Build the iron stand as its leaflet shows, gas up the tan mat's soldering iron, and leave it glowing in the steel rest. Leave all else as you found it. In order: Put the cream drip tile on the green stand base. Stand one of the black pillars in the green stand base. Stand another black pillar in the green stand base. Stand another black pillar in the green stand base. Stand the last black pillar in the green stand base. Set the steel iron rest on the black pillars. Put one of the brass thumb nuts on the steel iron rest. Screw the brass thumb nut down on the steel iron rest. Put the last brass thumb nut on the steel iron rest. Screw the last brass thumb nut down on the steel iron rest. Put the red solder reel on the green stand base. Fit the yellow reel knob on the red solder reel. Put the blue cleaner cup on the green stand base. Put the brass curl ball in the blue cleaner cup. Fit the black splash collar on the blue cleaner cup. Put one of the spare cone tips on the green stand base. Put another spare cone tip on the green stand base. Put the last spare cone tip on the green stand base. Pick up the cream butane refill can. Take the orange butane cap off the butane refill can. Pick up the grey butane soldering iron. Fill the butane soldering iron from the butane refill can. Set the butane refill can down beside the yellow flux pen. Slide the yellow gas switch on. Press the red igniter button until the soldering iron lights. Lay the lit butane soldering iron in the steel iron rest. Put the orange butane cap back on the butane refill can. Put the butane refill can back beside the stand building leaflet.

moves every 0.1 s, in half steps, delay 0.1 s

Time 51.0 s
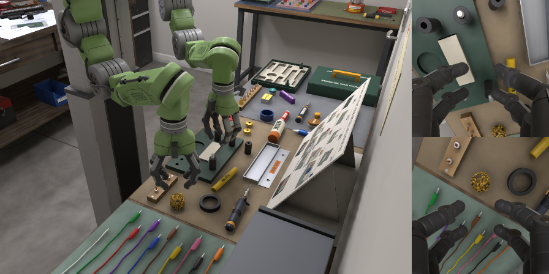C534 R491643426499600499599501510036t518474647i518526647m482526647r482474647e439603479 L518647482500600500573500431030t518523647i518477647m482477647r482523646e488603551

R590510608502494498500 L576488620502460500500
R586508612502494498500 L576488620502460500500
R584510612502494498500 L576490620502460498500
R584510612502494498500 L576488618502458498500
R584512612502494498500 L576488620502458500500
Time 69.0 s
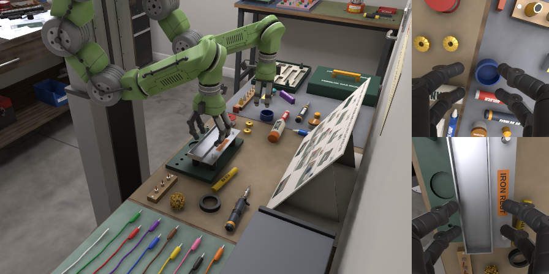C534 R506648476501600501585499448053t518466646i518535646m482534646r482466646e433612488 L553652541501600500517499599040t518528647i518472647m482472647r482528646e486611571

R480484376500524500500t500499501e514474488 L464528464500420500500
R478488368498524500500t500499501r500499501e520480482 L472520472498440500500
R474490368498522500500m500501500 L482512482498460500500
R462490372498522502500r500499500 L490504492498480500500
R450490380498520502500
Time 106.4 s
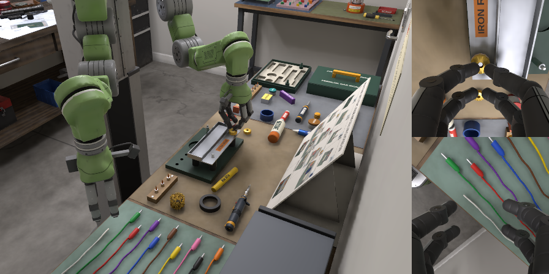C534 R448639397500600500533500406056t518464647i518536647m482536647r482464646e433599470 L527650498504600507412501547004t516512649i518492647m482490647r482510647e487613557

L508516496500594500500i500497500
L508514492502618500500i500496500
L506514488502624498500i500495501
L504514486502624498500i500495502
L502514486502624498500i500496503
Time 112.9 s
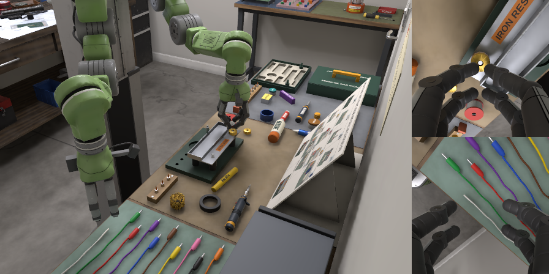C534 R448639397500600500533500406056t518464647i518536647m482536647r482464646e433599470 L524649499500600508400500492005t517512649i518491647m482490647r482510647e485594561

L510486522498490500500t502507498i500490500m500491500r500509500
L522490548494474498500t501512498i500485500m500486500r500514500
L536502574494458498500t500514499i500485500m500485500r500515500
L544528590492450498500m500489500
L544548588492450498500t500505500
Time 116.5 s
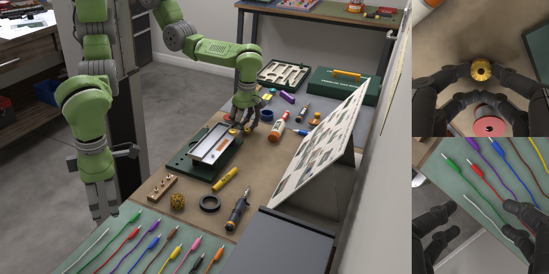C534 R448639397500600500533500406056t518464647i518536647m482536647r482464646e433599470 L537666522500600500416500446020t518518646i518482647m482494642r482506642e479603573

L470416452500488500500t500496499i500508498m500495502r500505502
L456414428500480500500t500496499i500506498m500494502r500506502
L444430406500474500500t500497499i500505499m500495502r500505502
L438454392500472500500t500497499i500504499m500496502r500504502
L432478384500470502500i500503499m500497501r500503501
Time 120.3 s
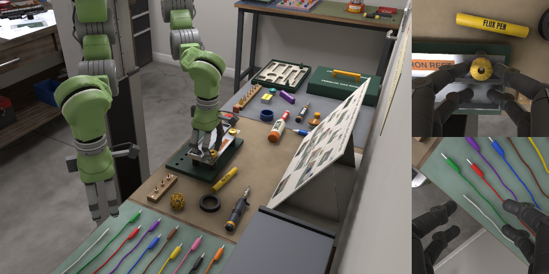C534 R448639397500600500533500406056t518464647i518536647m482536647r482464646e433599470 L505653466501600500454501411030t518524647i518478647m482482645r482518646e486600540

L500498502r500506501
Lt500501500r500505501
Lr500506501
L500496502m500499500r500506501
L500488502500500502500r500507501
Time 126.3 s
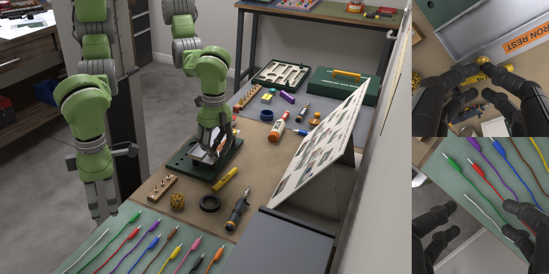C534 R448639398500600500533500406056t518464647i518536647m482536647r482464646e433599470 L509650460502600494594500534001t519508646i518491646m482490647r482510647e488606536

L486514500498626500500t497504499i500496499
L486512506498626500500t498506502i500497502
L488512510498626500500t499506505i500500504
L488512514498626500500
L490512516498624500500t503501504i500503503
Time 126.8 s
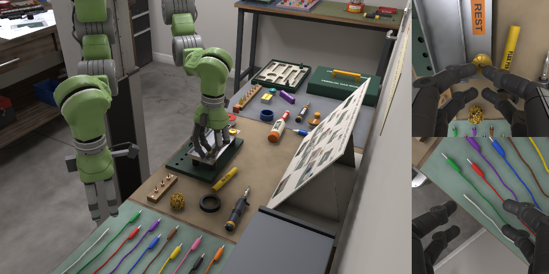C534 R448639397500600500533500406056t518464647i518536647m482536647r482464646e433599470 L505650460495600495579501439005t516509645i518488645m482490647r482510647e488604536

L494516516498624500500t505501503i500504502
L498516518498626500500t506501503i500505502
L504518520500626500500t505503502i500507502
L508520518500626502500t502505501i500509500
L510520516500626504500t497506499i500511498
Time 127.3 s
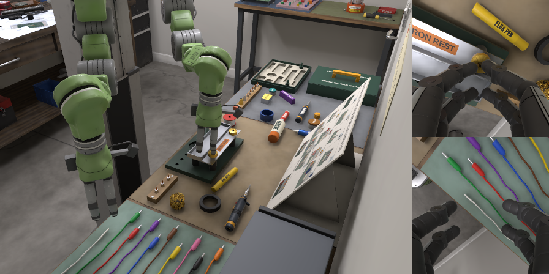C534 R447639398500600500533500406056t518464647i518536647m482536647r482464646e433599470 L504649465494600502472500404004t523510648i518489649m482490647r482510647e488599536

L510520516502626504500
L510520514502628504500t495497498i500499498
L508518512502628504500i500493499
L508516510502626502500t499494499i500490499
L512514510502616500500t500493499i500488501
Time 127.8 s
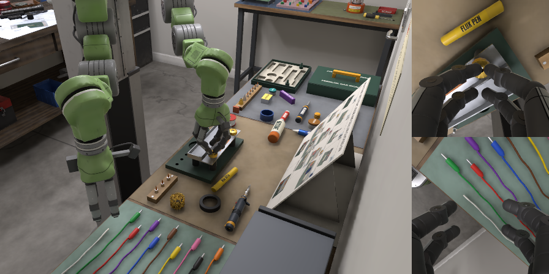C534 R448639397500600500533500406056t518464647i518536647m482536647r482464646e433599470 L508650467499600507402501482002t518510646i518492644m482490647r482510647e488594537

L510512510502576500500t501494500i500487503
L510512510504532500500i500490505
L508512508t501498501i500499504
Lt501501500i500507502
L506512508
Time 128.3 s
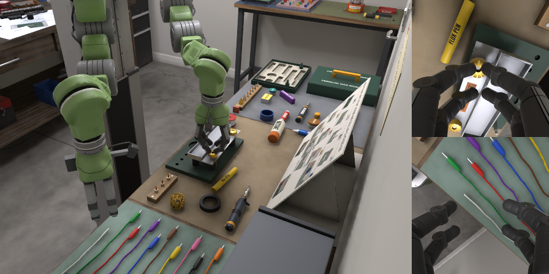C534 R447639397500600500533500406056t518464647i518536647m482536647r482464646e433599470 L508650467502600507401501516005t519509648i518488646m482490647r482510647e487593537

L504502508
L498492508502494500500
L492490506502452500500t498497498i500497501
L488490502500408500500t496496496i500496500
L484496500500384500500t498500499i500498500
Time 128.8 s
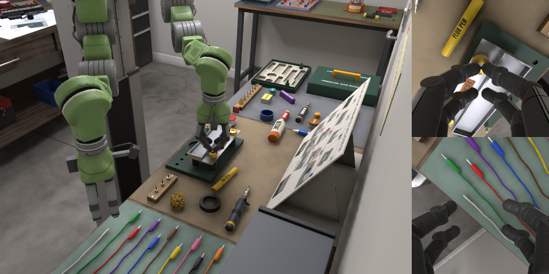C534 R448639397500600500534500406056t518464647i518536647m482536647r482464646e433599470 L508649468500600508400500493001t519508646i518491647m482490647r482510647e487593537

L484498496500378500500t500501501
L486500492500378502500t501502502
L488500490500378500500t501501501
L492500488500378500500
L496500488498378500500
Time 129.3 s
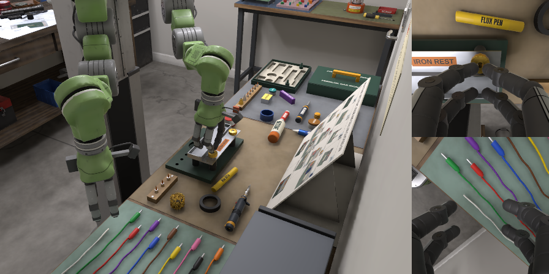C534 R448639397500600500533500406056t518464647i518536647m482536647r482464646e433599470 L504648465493600503471501404003t518509647i518490647m482490647r482510647e488599536

L500498488498380500500
L502498488500378500500
L506498486500378500500
L508500488500378500500
L510500492500380500500
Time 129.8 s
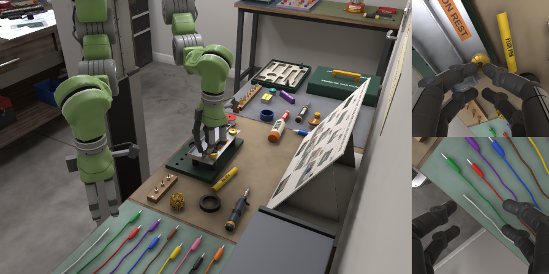C534 R448639397500600500533500406056t518464647i518536647m482536647r482464646e433599470 L505648461494600495564500423003t518509647i518490647m482490647r482510647e488603536

L512500496500378500500
L516498500498378500500
L516498502498378500500
L516498506500378500500
L514500508500378500500
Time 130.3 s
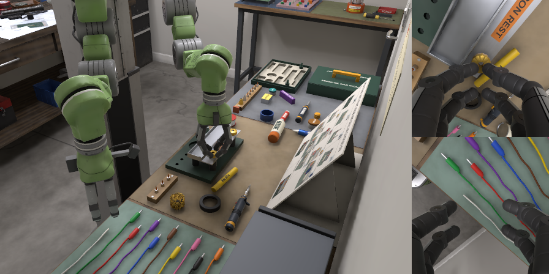C534 R448639397500600500533500406056t518464647i518536647m482536647r482464646e433599470 L510648460503600493594500533003t518509647i518490647m482490647r482510647e488607536

L512498510500380500500
L510498514500378500500
L506500518500378500500
L504500518500378500500
L500500518500378500500
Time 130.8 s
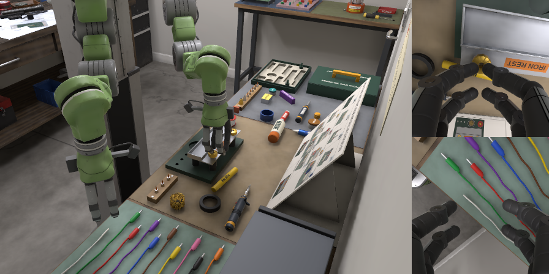C534 R448639397500600500533500406056t518464647i518536647m482536647r482464646e433599470 L512648463508600499513500599003t518509647i518490647m482490647r482510647e488608535

L498498518500380500500
L494498518500378500500
L492502516500386500500
L494512510500428500500
L498520504500480500500
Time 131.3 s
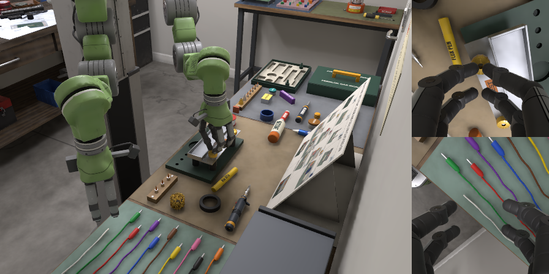C534 R448639397500600500533500406056t518464647i518536647m482536647r482464646e433599470 L511649466505600506426500568003t518509647i518490647m482490647r482510647e488609534

L502516500500544500500
L506516496500594500500
L506516490502620498500t501500501
L504516488502624498500i500499501
L500516488502626498500
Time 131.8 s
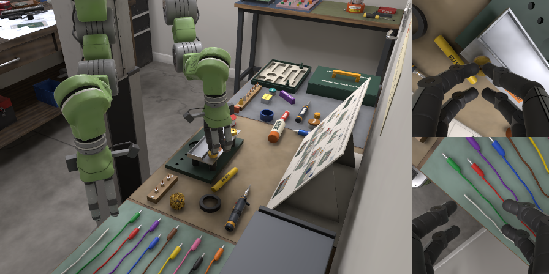C534 R448639397500600500533500406056t518464647i518536647m482536647r482464646e433599470 L512650464507600500491501600002t519509646i518491646m482490647r482510647e488609535

L498516490502626498500t499501502i500498502
L494516490500626496500t497502502i500497502
L492516492500626496500
L490516494500624498500
L488516494500624498500
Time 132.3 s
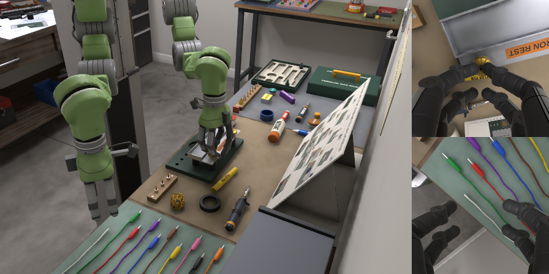C534 R448639398500600500533500406056t518464647i518536647m482536647r482464646e433599470 L510650460504600494585500553002t518509647i518491647m482490647r482510647e488608535

L486516496498624498500
L486516500498626498500t500502500i500499500
L486516504498626500500t501503500
L486516508498624500500t501505500
L488516512498624500500t501507501
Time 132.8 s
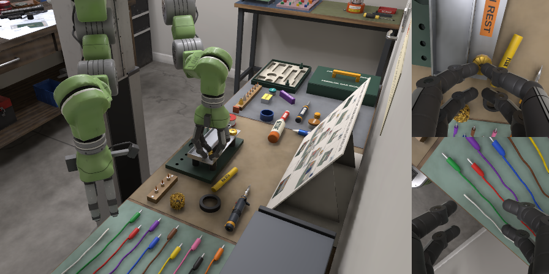C534 R448639397500600500533500406056t518464647i518536647m482536647r482464646e433599470 L506650460496600494586500449003t519508645i518490646m482490647r482510647e488606536

L492514514498626500500t499508502i500501502
L496514516498626500500t499507503i500502503
L498514518498628500500
L500516520500628502500t500496500i500503500
L504518518500626502500i500505499
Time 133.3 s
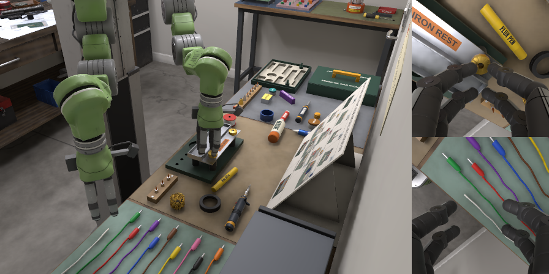C534 R448639398500600500533500406056t518464647i518536647m482536647r482464646e433599470 L504650464494600500504500400012t518516648i518488647m482490647r482510647e488603536

L508518516500626502500i500506499
L508516516500626504500t500497500i500507500
L510514514502626504500t500496499i500507500
L510514512502626502500t500495498i500506501
L512516510502626502500t500494497i500505501
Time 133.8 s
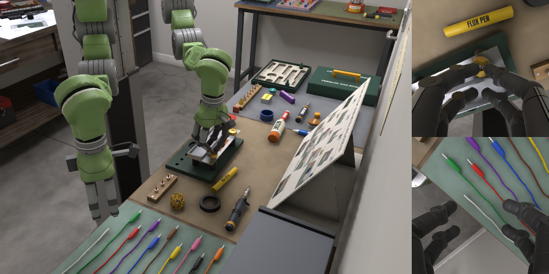C534 R448639397500600500533500406056t518464647i518536647m482536647r482464646e433599470 L507650467499600506408501461003t518511648i518492646m482490647r482510647e488597537

L512516508502618502500t501492496i500502502
L508516506504576502500t501491495i500499502
L502516506504532502500t501489494i500496502
hold
hold
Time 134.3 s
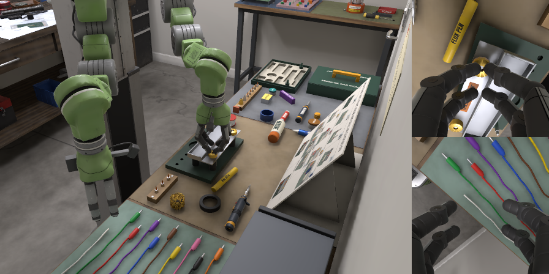C534 R448639397500600500533500406056t518464647i518536647m482536647r482464646e433599470 L509650467502600506401501515003t519511647i518492646m482490647r482510647e487595537

L500502506
L498490506504494502500e502486498
L494490504502452502500t500504503i500498500e502486496
L488492502500408500500
L484498502500384500500
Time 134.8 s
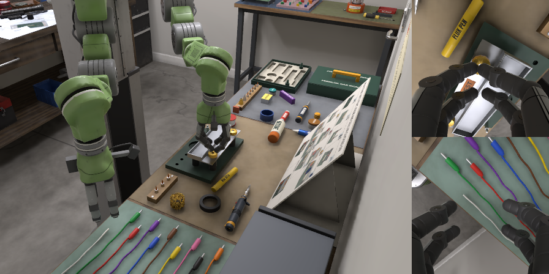C534 R448639397500600500534500406056t518464647i518536647m482536647r482464646e433598470 L508649467499600508402500482001t519507646i518490647m482490647r482510647e488594537

L482496498500378500500
L486498492500378500500
L488500488500380500500i500501500
L492500488498380500500
L496500488498378500500
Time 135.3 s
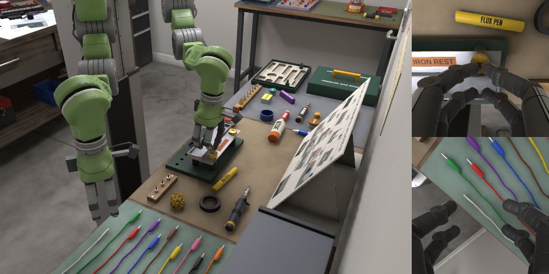C534 R448639397500600500533500406056t518464647i518536647m482536647r482464646e433598470 L504649465493600502470500405003t519509647i518490647m482490647r482510647e488599537

L500498488500378500500
L502498488500378502500
L506498488498378500500
L508500490500378500500
L512500490500378500500
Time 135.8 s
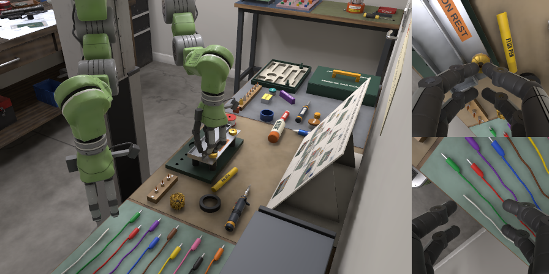C534 R448639397500600500533500406056t518464647i518536647m482536647r482464646e433598470 L506649461495600494572500430002t519509647i518491647m482490647r482510647e488604536

L514500494500378500500
L514498498498378500500
L514498502498378500500
L516498506500378500500
L516498508500378500500
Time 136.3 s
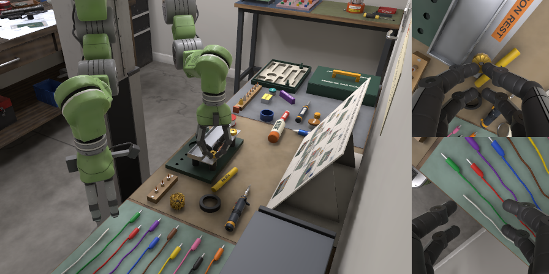C534 R448639397500600500533500406056t518464647i518536647m482536647r482464646e433598470 L510649460503600492595500532002t519509647i518491647m482490647r482510647e488607536

L512500512500378500500
L510500514500378500500
L506500518500378500500
L504498518500378500500
L500498518500378500500
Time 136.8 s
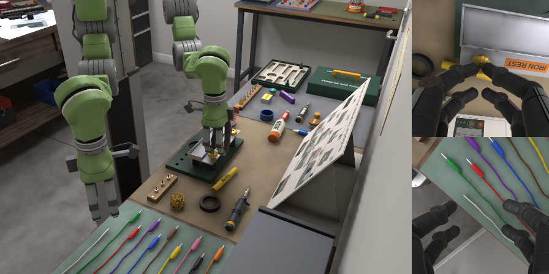C534 R448639397500600500533500406056t518464647i518536647m482536647r482464646e433598470 L512649463508600498524500597002t519509647i518491647m482490647r482510647e488608536

L498498518500378500500
L494500518500378500500
L492500516498386500500
L492512512500428500500
L498522506500480500500
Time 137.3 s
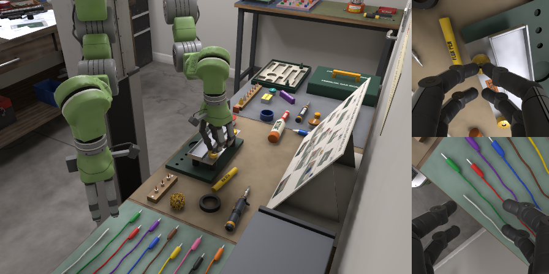C534 R448639397500600500533500406056t518464647i518536647m482536647r482464646e433598470 L511650467505600506426500567002t519509647i518491647m482490647r482510647e488608535

L502516496500544500500
L506516494500594500500t500501501i500498501
L506514490502620498500t499502501i500497501
L506514488502624498500t498504502i500496502
L502514488502626498500t497505503i500495503
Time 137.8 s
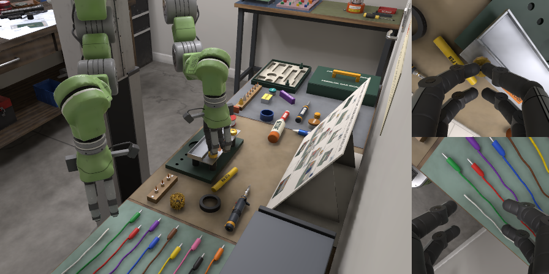C534 R448639397500600500534500406056t518464647i518536647m482536647r482464646e433598470 L512650464507600501481501598001t519508646i518492646m482490647r482510647e488608535

L500514490502624496500t497505503i500493503
L498514490500624496500t497506504i500491504
L496516490500624498500
L492516492500624498500
L488516494498626498500
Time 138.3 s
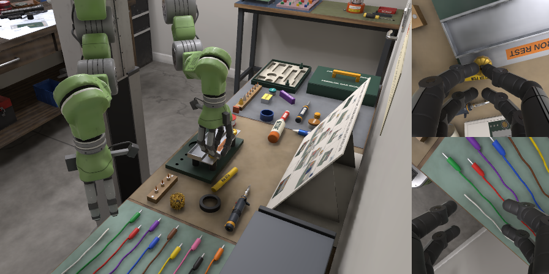C534 R448639398500600500533500406056t518464647i518536647m482536647r482464646e433598470 L510650460504600494578500562003t517509647i518490647m482490647r482510647e488607535

L486518498498626498500t503502499i500500499
L486518500498626498500t504502498i500501498
L486516504498624498500t504502497
L488514508498624500500t502503499
L492512514498626500500t499503501i500503502
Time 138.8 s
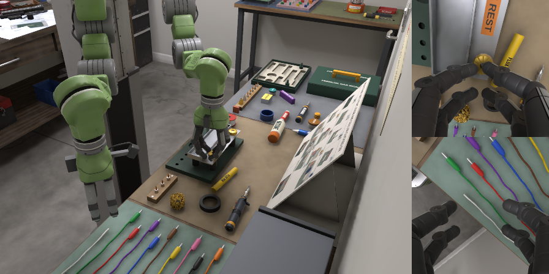C534 R448639397500600500533500406056t518464647i518536647m482536647r482464646e433598470 L506650460497600494591500458005t521510644i518489645m482490647r482510647e488606536

L494512518498626500500t498500502i500506502
L498514518498626500500t496499503i500510501
L500516518498626500500t498498502i500510501
L504516518498626500500
L504518518500626502500t500498500i500511500
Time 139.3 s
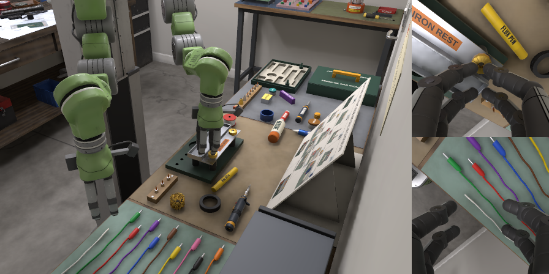C534 R448639398500600500534500406056t518464647i518536647m482536647r482464646e433598470 L504650464494600501494500400003t518510647i518490648m482490647r482510647e488602536

L506518514500626502500t500499499i500510498
L506518514500626502500t500500499i500508497
L506518514502626504500i500503497
L508516514504626504500t501502500i500496498
L512516510504626502500i500492499
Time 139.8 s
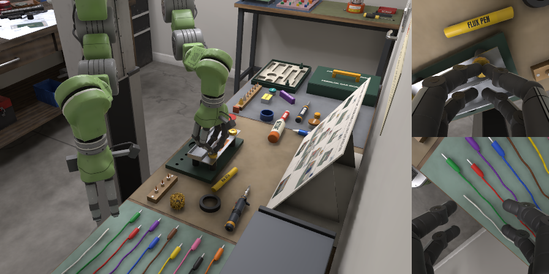C534 R448639397500600500533500406056t518464647i518536647m482536647r482464646e433598470 L507650467498600506408501461000t518508645i518494645m482490647r482510647e488598536

L512514508502616502500t501505502i500490499
L510512508502576502500t501508505i500489502
L504512508502532500500t500512506i500491504
hold
Lt498506503i500507501
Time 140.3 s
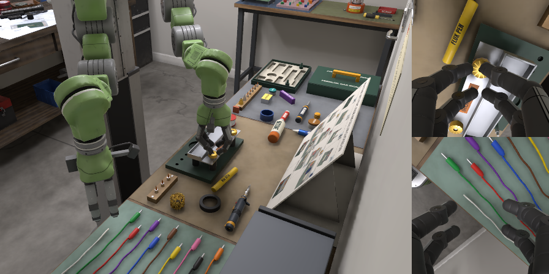C534 R448639397500600500533500406056t518464647i518536647m482536647r482464646e433598470 L509651467502600506401501515009t520507645i518482647m482490647r482510647e488596537

Lt497507503i500509499
L498508508t496509504
L498494508t495511504i500507498
L496488508504480500500t497511504i500509498
L490490506502434502500t500508502i500508498e502494496
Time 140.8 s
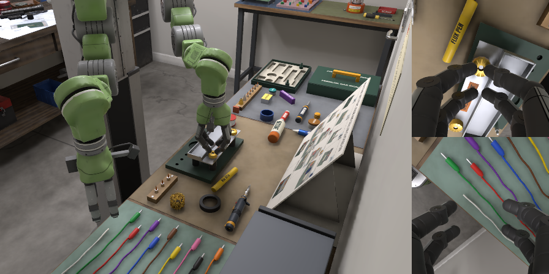C534 R448639397500600500533500406056t518464647i518536647m482536647r482464646e433598470 L509650467501600507401500514008t515514649i518490647m482490647r482510647e488596537

L484494502500396500500t503497499i500501500
L482498498500382500500t503493498i500497501
L484498494500378500500t502492498i500496501
L488500492500378500500i500497501
L492500488500378500500t501498499
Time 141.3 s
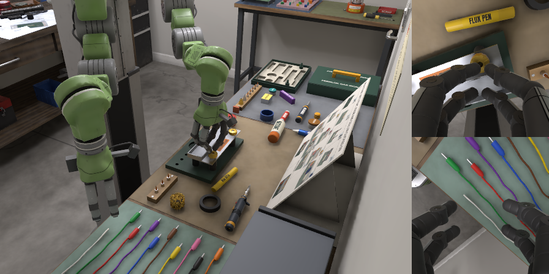C534 R448639397500600500533500406056t518464647i518536647m482536647r482464646e433598470 L505649466495600505431500427003t518511648i518492646m482490647r482510647e488598537

L494500488500380500500
L496498486498378500500i500499500
L500500488498378500500
L504498488500378500500
L506498490500378502500
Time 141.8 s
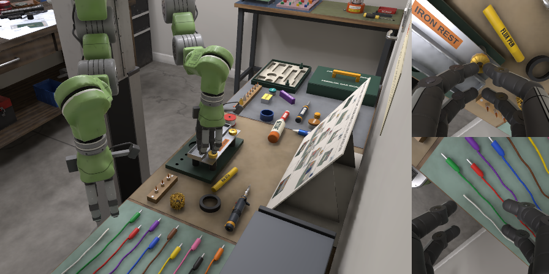C534 R448639397500600500533500406056t518464647i518536647m482536647r482464646e433598470 L505649462493600497544500410004t519510647i518490647m482490647r482510647e488604536

L510498490500378500500
L514500492500380500500
L514500496500378500500
L514500500498378500500
L514498504498378500500
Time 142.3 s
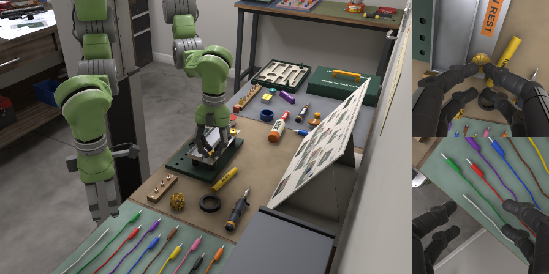C534 R448639397500600500533500406056t518464647i518536647m482536647r482464646e433598470 L508649459500600492600500498004t519510647i518490647m482490647r482510647e488607536

L516498508500378500500
L514498510500378500500
L512500512500378500500
L508500514500378500500
L506498518500378500500
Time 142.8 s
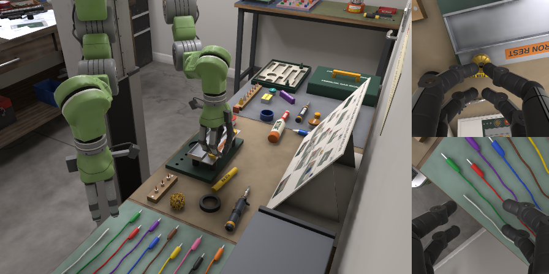C534 R448639397500600500533500406056t518464647i518536647m482536647r482464646e433598470 L512649461507600496556500583004t519510647i518490647m482490647r482510647e488608536

L502498520500380500500
L500500520500380500500
L496500518500378500500
L492498516500378500500
L492504514500400500500
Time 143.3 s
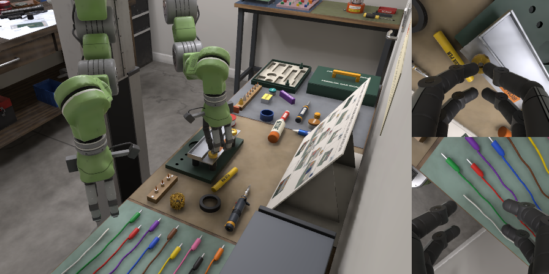C534 R448639397500600500533500406056t518464647i518536647m482536647r482464646e433598470 L512649466507600504452500588004t519510647i518490647m482490647r482510647e488608535

L494516508500446500500
L500520502500506500500
L504516496500566500500
L506514492500606500500
L506514490502622498500t499499501i500499501
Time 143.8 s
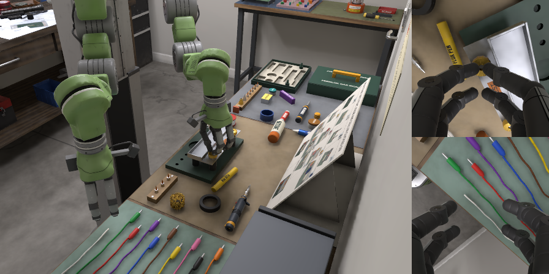C534 R448639398500600500534500406056t518464647i518536647m482536647r482464646e433598470 L512650465507600502457501590003t519510646i518491646m482490647r482510647e488608535

L502514488502624498500
L500514486502626498500t498499502i500498502
L498516488500626498500
L496516490500624496500
L492516490498624496500
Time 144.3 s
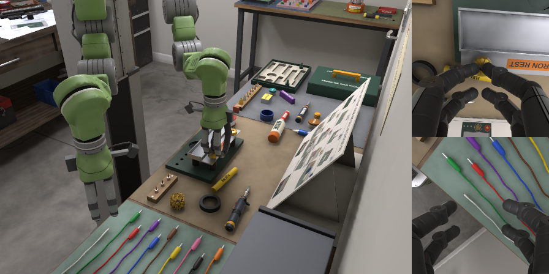C534 R447639398500600500533500406056t518464647i518536647m482536647r482464646e433598470 L511650461505600495561500579002t519508647i518491647m482490647r482510647e488608535

L490516492498624498500t499502499i500499499
L488516494498626498500t499504499
L486516498498626498500t499506499i500499499
L486514502498626498500t499508500
L488512508498624498500t500508502i500500502
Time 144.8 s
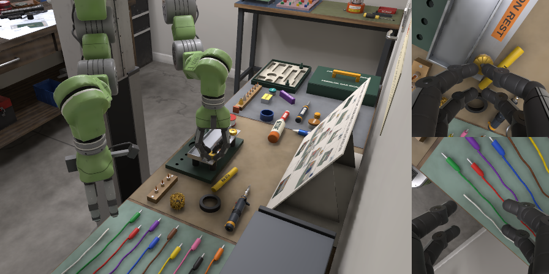C534 R448639397500600500533500406056t518464647i518536647m482536647r482464646e433598470 L507651459498600493598500481005t518510644i518489645m482490647r482510647e488607536

L490512514498624498500t500506504i500502503
L492512516500626500500
L496514518500626500500
L498516518498626500500
L502518518498626500500
